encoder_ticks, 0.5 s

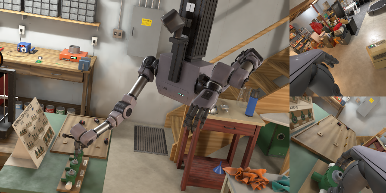R joints 39 -4 38 -22 -110 149, 505 -315 87, 0 0 -100, -84 -55 0, 50, tips 14 14 124, 23 78 125, 5 80 125, -12 43 55, -28 40 51. L joints -23 143 74 -26 44 166, 593 424 634, 0 0 -100, -100 0 0, 96, tips 15 12 123, 26 -105 124, 5 -106 125, -16 -106 122, -40 -102 103. Torso joints 792. Base. Camera 1661 929 1148, -76 -54 -36, -62 77 16
2497,2007,2480,1801,802,3740,50,14,14,124,23,78,125,5,80,125,-12,43,55,-28,40,51,1789,3674,2886,1755,2551,3936,96,15,12,123,26,-105,124,5,-106,125,-16,-106,122,-40,-102,103,792,0,0,2048

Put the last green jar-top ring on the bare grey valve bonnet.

2585,2043,2344,1971,801,3973,55,15,10,124,23,82,125,5,83,125,-12,43,55,-27,39,51,1789,3674,2885,1756,2552,3935,96,15,12,123,26,-105,124,5,-106,125,-16,-106,122,-40,-102,103,792,0,0,2048
